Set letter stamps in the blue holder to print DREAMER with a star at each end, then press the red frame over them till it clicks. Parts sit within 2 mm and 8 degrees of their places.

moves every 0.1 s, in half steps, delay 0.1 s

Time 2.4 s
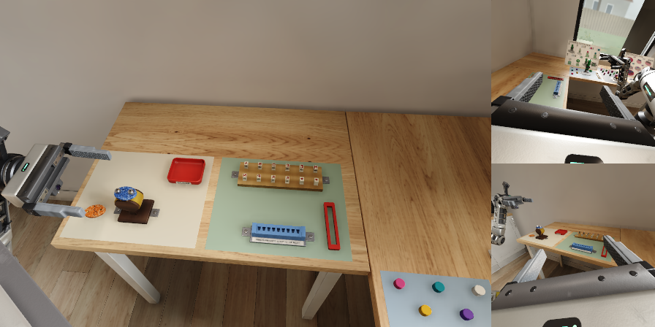C551 R533626259464507593591482537110e528689196 L431610329599507490490504401110e356670306

hold
R500494500 L500494500
R500482500e500482500 L500482500e500482500
R500466500e498464501 L500466500e500464500
R500454500e503454501 L500454500e499454503
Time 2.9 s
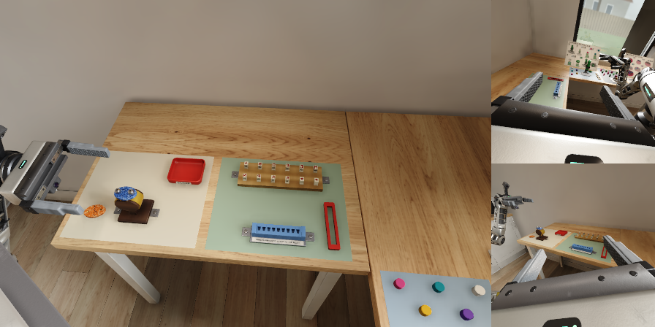C551 R533621259464507593591482537110e529685196 L431606329599507490490504401110e356666307

R500450500e509454499 L500450500e499452506
R500454500e504456500 L500454500e499456503
R500460500e500460500 L500460500e499458498
R500468500e491466501 L500468500e501466494
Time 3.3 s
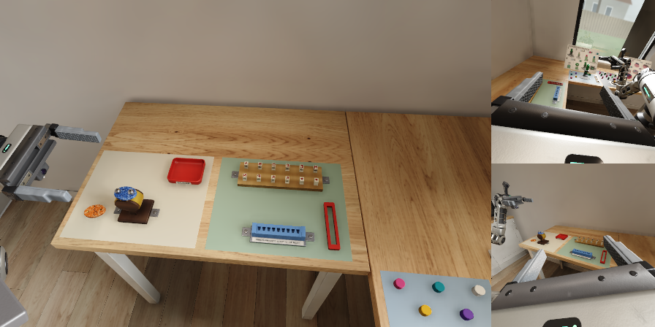C551 R533611259464507593591482537110e530675196 L431596329599507490490504401110e355656307

R500482500e486478500 L500482500e505480492
hold
hold
hold
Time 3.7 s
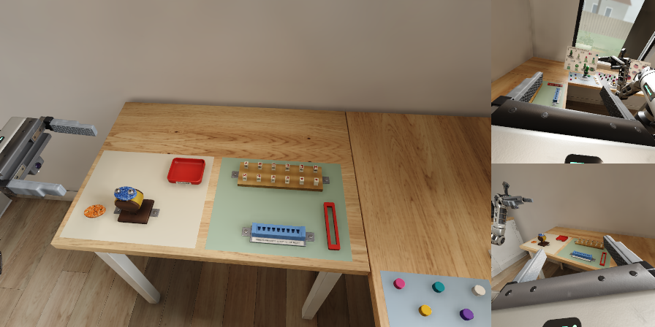C551 R533609259464507593591482537110e528672195 L431594329599507490490504401110e356653306

hold
hold
B500500494
B500500482
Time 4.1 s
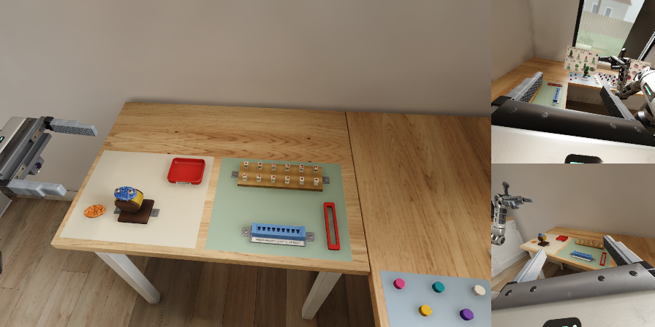C551 R533609259465507593592482536110e528672195 L432594329599507490489504401110e356653307

B500500465
L502500499 B500500451
R501500497 B500500440
L502500499 B500500434
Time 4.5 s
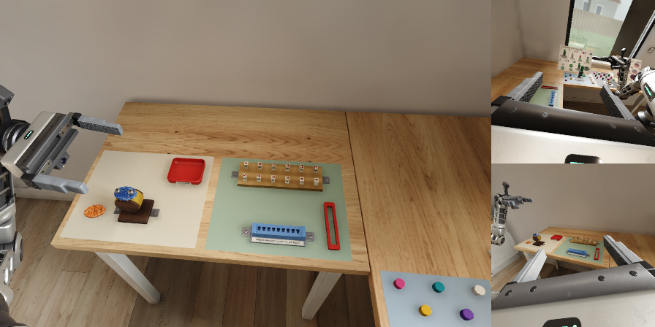C551 R536609246478507597596482523110e523672183 L446594329597507476476504403110e368653318

B500500432
B500500434
B500500441
B500500452
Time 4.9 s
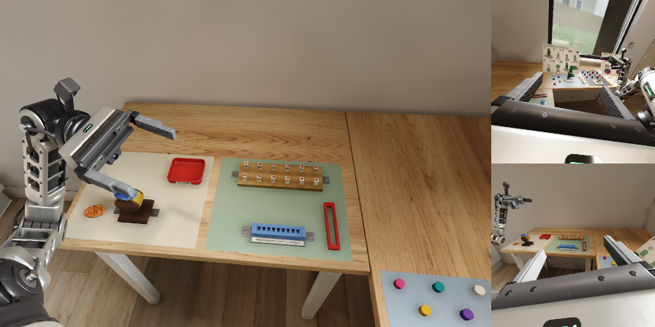C551 R538609226498507600598482504110e512672168 L466594326590507457457504410110e388653330

B500500467
B500500483
R499500503 L498500501
hold
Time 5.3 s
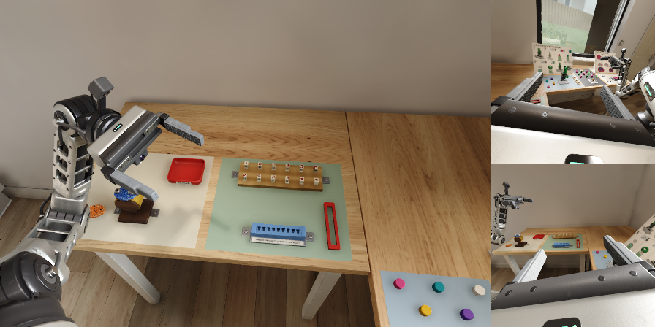C551 R538609220504507600598482497110e508672163 L472594324587507451451504413110e394653333

L498500501
hold
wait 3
L506500501
L513500506498502501500
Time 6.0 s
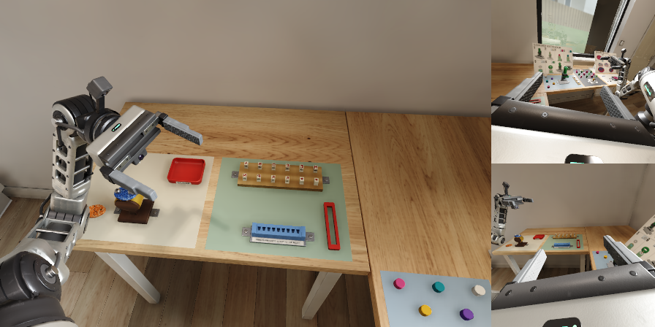C551 R538609220504507600598482497110e508672163 L472594324587507452451504413110e394653333

L521500508499504503500
L529502513498504504500
L538506516498502504500
L546512521497502507500
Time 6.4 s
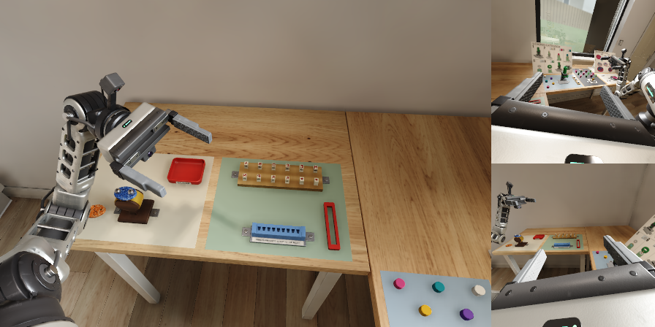C551 R538609220504507600598482497110e508672163 L478594326586508449449501414110e395649337

L551518525498502508500e500466523
L554524530497500511500e496462524
L558534537498496513500e499460524
L560544543500492514500e499460522
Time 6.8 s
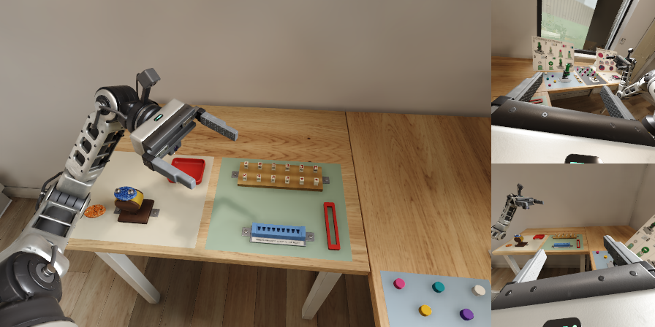C551 R538609220504507600598482497110e508672163 L489599332585513448448496414110e396641342

L556554552503488517500e495458519
L550564561504486518500e495452519
L540572569505484520500e491454515
L529578576507480519500e489456512
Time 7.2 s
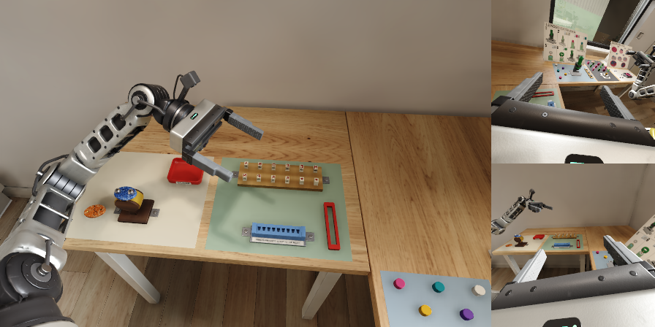C551 R538609220504507600598482497110e508672163 L501611344586526456456491410110e395632346

L516582582508478521500e484460508
L502582586511478521500e485460507
L490576586512478519500e484460505
L479570584512478519500e482464502
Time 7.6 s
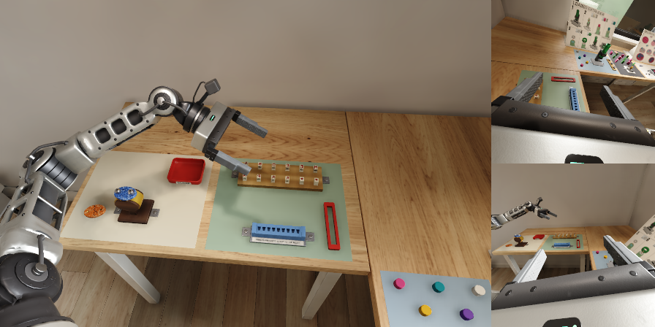C551 R538609220504507600598482497110e508672163 L503629362586541472472493404110e392623348

L470564577511480517500e483470499
L468554569509482515500e485474498
L469544559508484514500e490480499
L474532545508488509500e493484500
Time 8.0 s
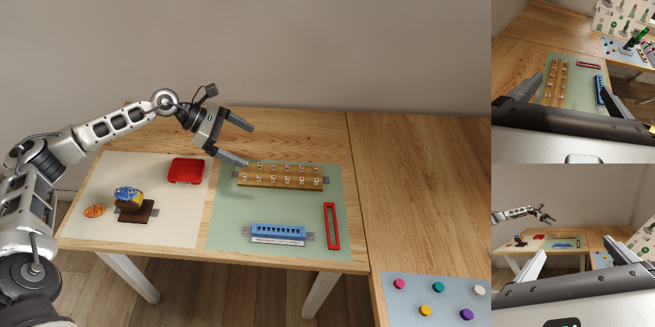C551 R538609220504507600598482497110e508672163 L497642379584553487487497401110e389618348

L480522529504492507500e492488498
L489512516503496505500
hold
L500500500500500500500
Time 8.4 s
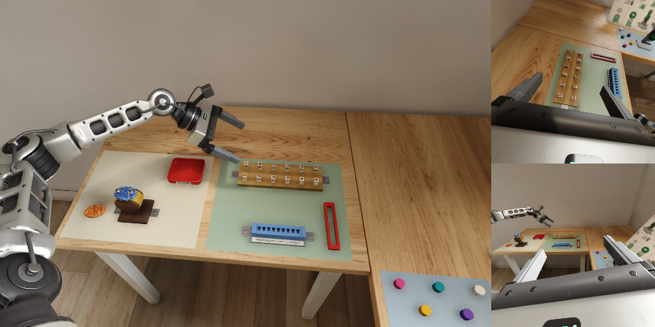C551 R538609220504507600598482497110e508672163 L493646384582558493492500400110e388616347

hold
hold
L514504496500500500460
L531510493500500500460
L555516487500500500460
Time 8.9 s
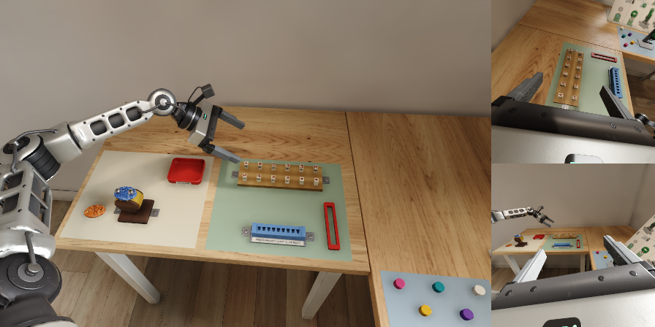C551 R538609220504507600598482497110e508672163 L495647384582557493492500400080e391619348

L575522484500500500460
L590528482500500500472
L596528480
L600528478501500497500
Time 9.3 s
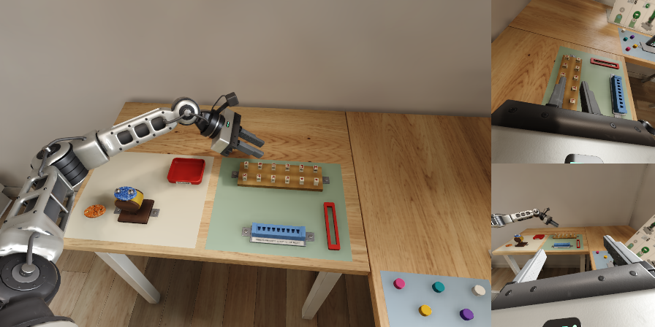C551 R538609220504507600598482497110e508672163 L512652380582557493492500400027e406628351

L598528479
L596532480
L593534480500500500500
L581542483
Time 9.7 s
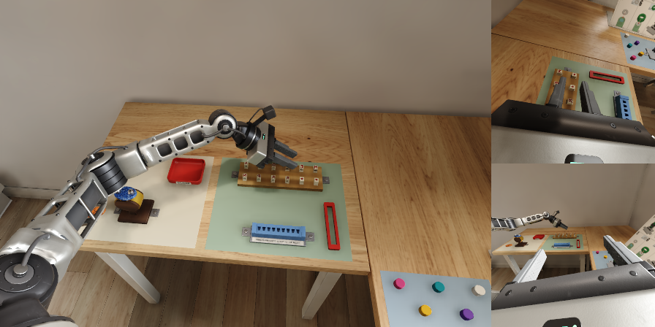C551 R538609220504507600598482497110e508672163 L534659376582556493491500400027e426635349

L564546486
L538550493
L515546498
L503536501
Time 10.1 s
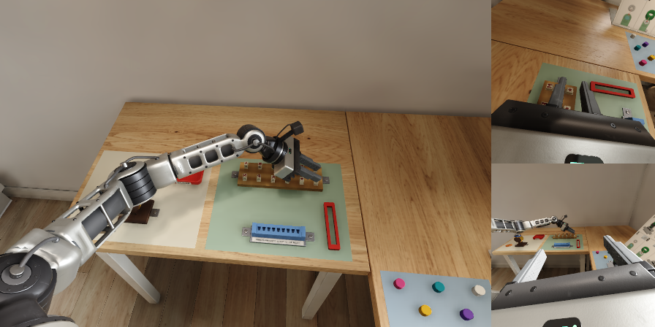C551 R538609220504507600598482497110e508672163 L545669373582557493491500400027e436639346

L500524500
L500512500
hold
hold
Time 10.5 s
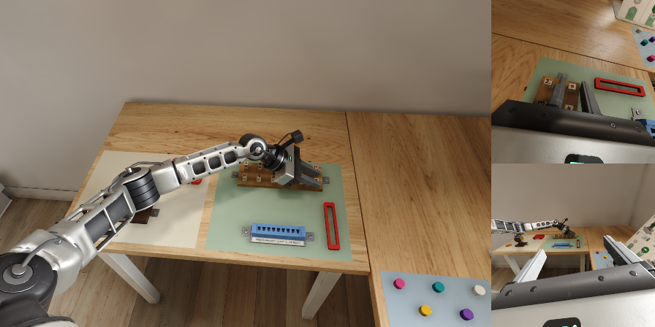C551 R538609220504507600598482497110e508672163 L546673373582556493491500400027e436640345

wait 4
L500500500500500500472
hold
hold
hold
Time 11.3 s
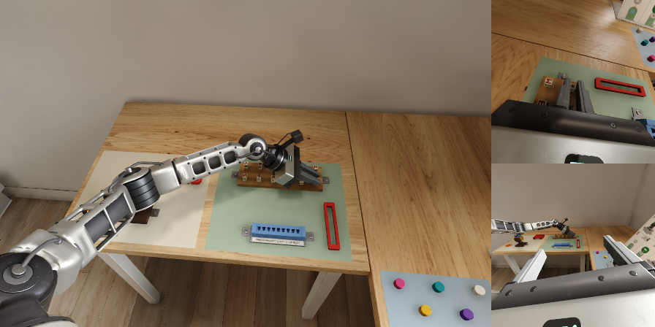C551 R538609220504507600598482497110e508672163 L546673373582556493491500400012e436640345

L500490500
L500474500
L495454489
L487440471
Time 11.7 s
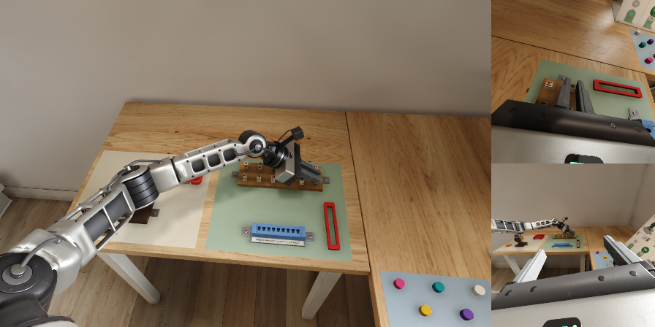C551 R538609220504507600598482497110e508672163 L545668372582556493491500400012e434638346

L475448445
L464474419500502500500
L458494401
L456500398
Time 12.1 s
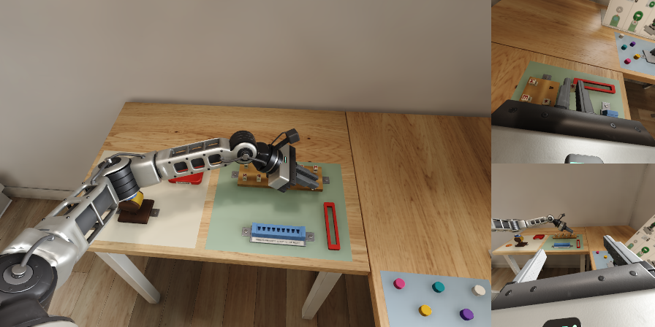C551 R538609220504507600598482498110e508672163 L538661357582556493491501400012e422635349

L459502403
L463504414
L472510432
L482520455
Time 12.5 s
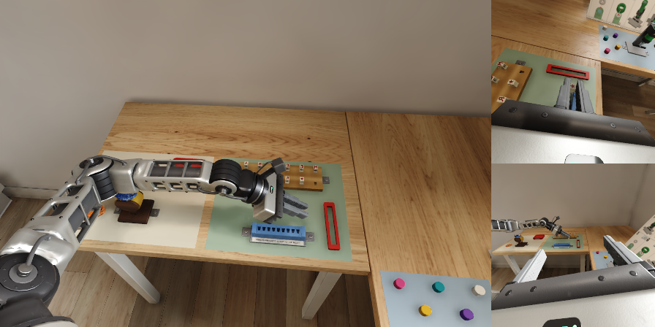C551 R538609220504507600598482497110e508672163 L530662338582556493491500400012e413636349

L490524476
L496522490
L501516497
L501508502
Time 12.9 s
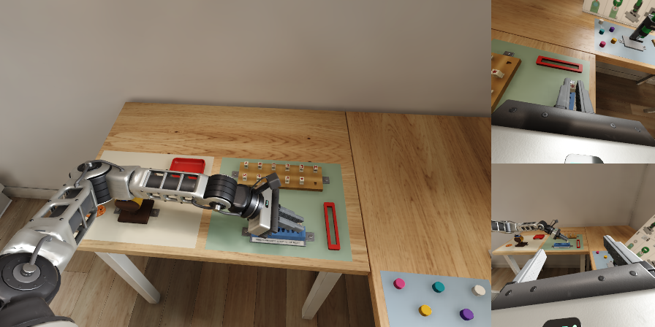C551 R538609220504507600598482497110e508672163 L529666335582556492491500400012e412638348

hold
hold
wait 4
L500504500
L500506500
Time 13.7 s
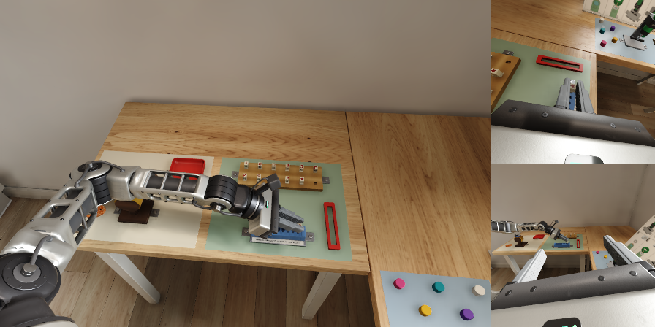C551 R538609220504507600598482497110e508672163 L529667335582556492491500400012e412638348

L500510500
L500510500
L500512500
L500512500
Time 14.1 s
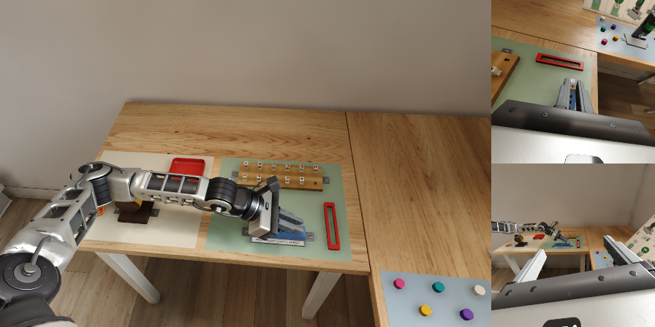C551 R538609220504507600598482497110e508672163 L529669335582556492491500400012e412639347

L500510500
L500508500
L500506500
hold
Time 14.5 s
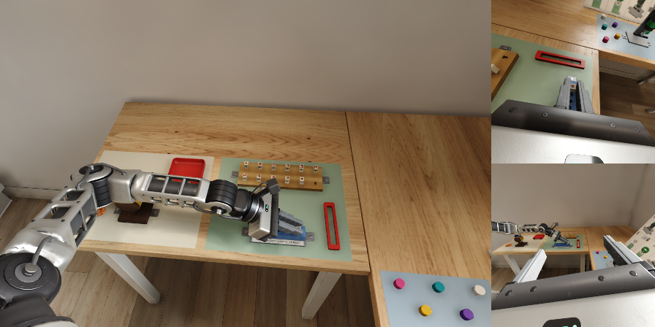C551 R538609220504507600598482497110e508672163 L529671335582556492491500400012e412639347

hold
L500502500500500500516
hold
hold
hold
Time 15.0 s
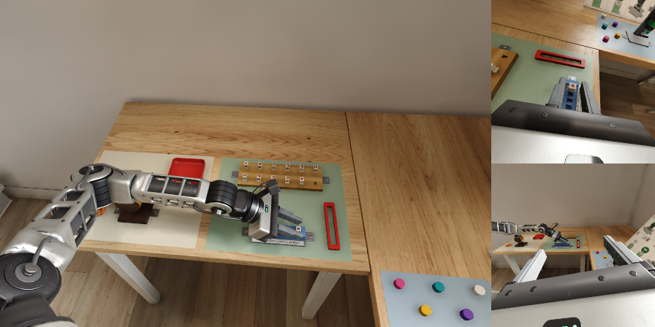C551 R538609220504507600598482497110e508672163 L529671335582556492491500400028e412640347

L500490500
L500474500
L495466519
L489470554
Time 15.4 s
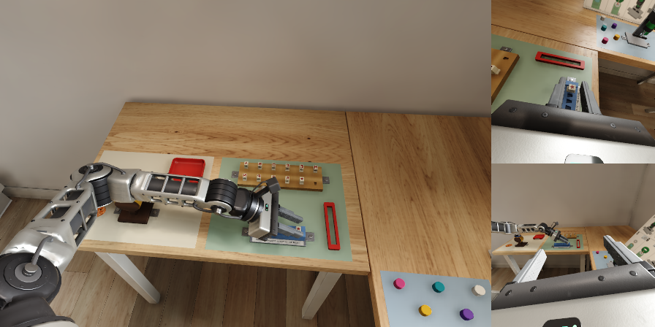C551 R538609220504507600598482497110e508672163 L529668335582556492491500400028e411638348

L482480584
L477490596501500502500
L477498599
L478500601
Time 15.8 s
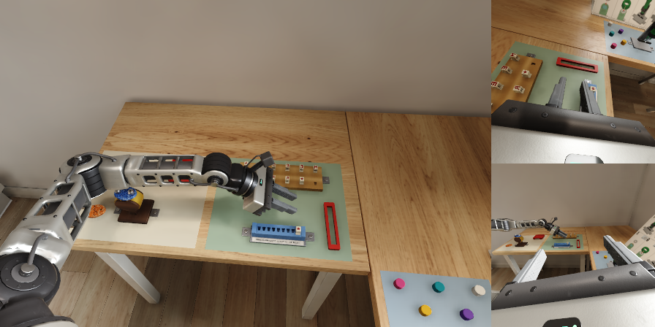C551 R538609220504507600598482497110e508672163 L524664354582557493491500400028e408632350

L476500602498500501500
L475500600499500503500
L478504594
L481512583
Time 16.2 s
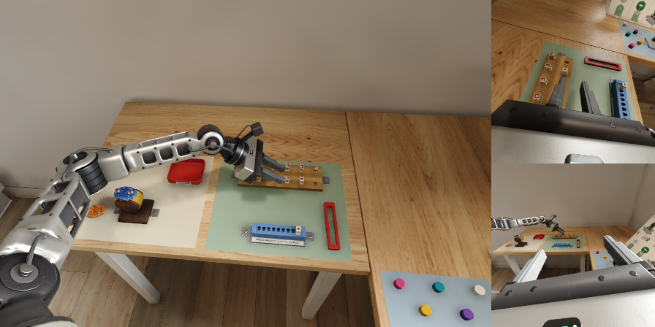C551 R538609220504507600598482497110e508672163 L519664376581558492491500400028e410632350

L487524562
L493536535
L497538514
L499530503
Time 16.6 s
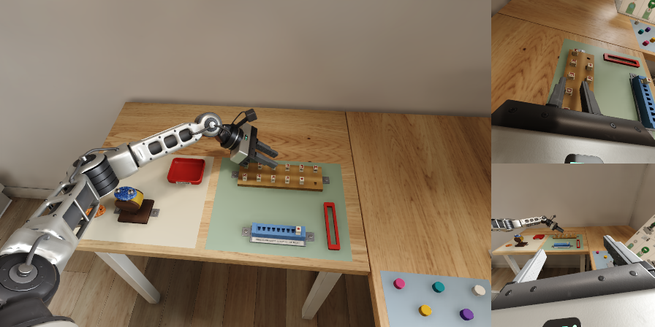C551 R538609220504507600598482497110e508672163 L517670387581558492490500400028e414635349

L500516500
L500508500
L500502500
hold
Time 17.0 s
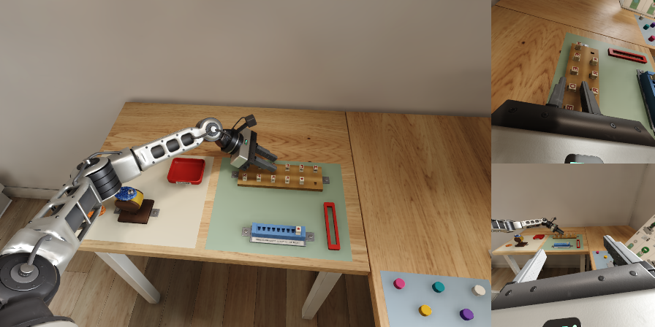C551 R538609220504507600598482497110e508672163 L517673387581558492491500400028e414636349

hold
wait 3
L500500500500500500472
hold
hold
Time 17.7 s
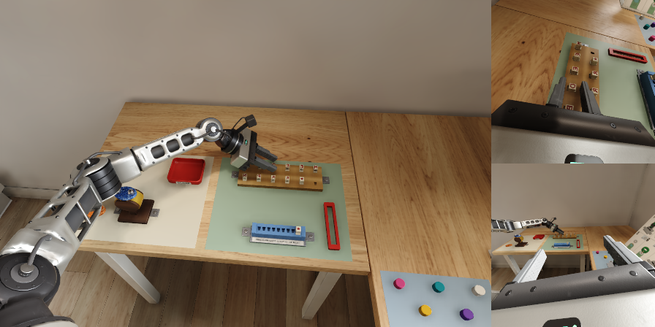C551 R538609220504507600598482497110e508672163 L517673387581558492491500400012e414636349

hold
L500492500
L500476500
L503456489
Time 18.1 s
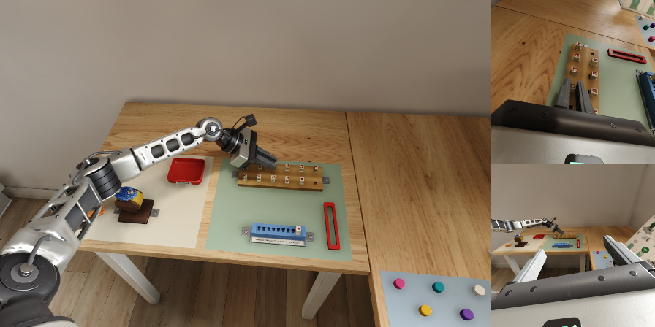C551 R538609220504507600598482497110e508672163 L517671387581558492491500400012e414635349

L505440471
L509446443
L513472414
L518494397
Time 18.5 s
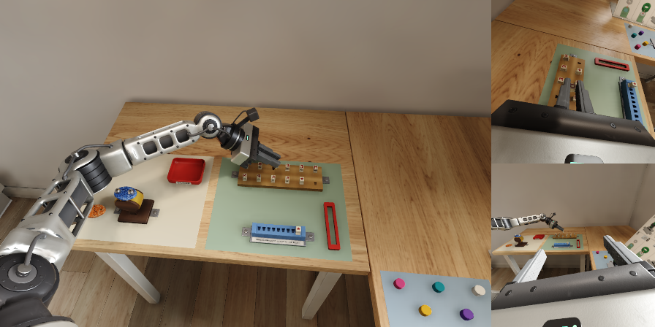C551 R538609220504507600598482497110e508672163 L519661375581558493491500400012e408630350

L520500391
L520500391
L519500394
L517500402
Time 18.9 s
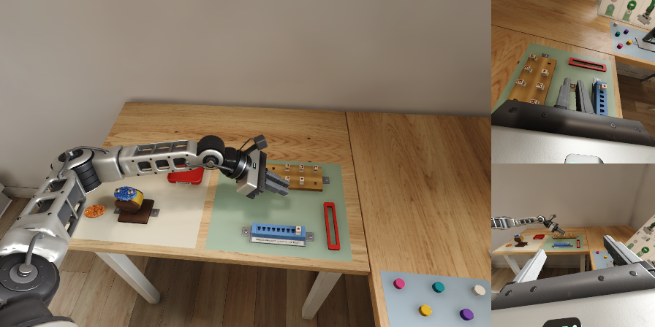C551 R538609220504507600598482497110e508672163 L523661352581558493491500400012e407630350

L515500413
L512508432
L508520455
L504526476e508510497
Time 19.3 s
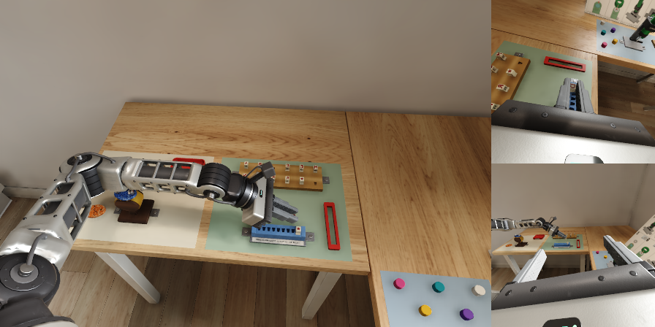C551 R538609220504507600598482497110e508672163 L526663337581558493491500400012e409634349

L502524492
L502514499
L500506500
hold
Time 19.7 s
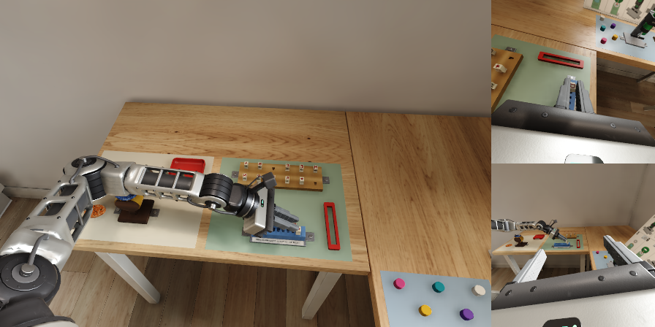C551 R538609220504507600598482497110e508672163 L526666335581558492491500400012e410635349

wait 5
L500504500
L500508500
L500510500
L500510500
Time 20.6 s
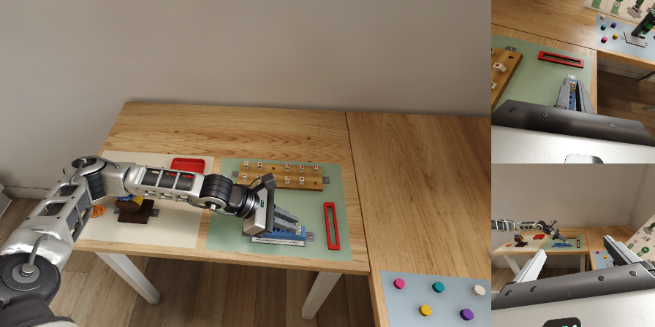C551 R538609220504507600598482497110e508672163 L526667336581558493491500400012e410635349

L500512500
L500512500
L500512500
L500510500
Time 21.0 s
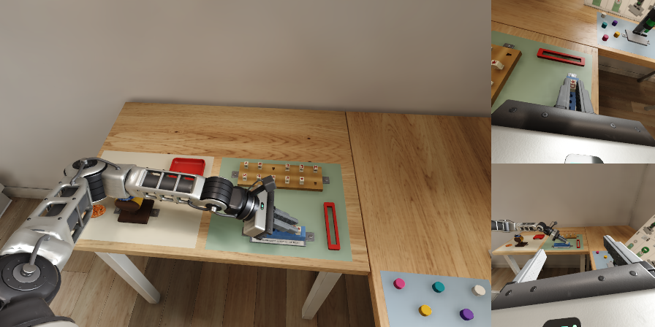C551 R538609220504507600598482497110e508672163 L526670336581558492491500400012e410636348

L500506500
hold
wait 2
L500502500500500500516
hold
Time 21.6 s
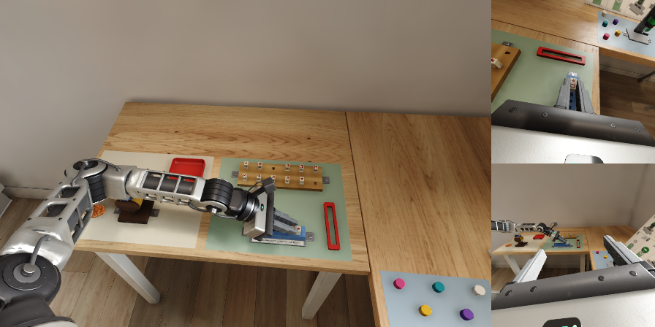C551 R538609220504507600598482497110e508672163 L526671336581558493491500400012e410636348

hold
hold
L500496500
L500484500
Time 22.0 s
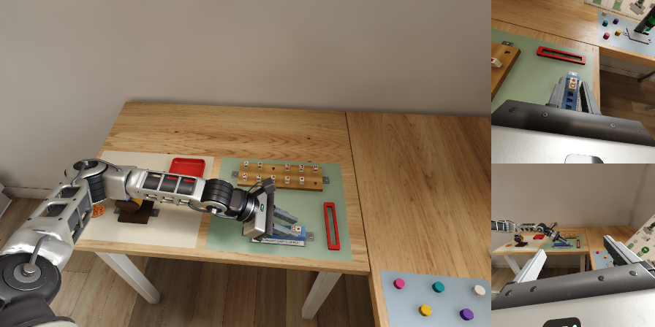C551 R538609220504507600598482497110e508672163 L526671336581558492491500400028e410636348

L500470507
L499468536
L500474568
L502486591
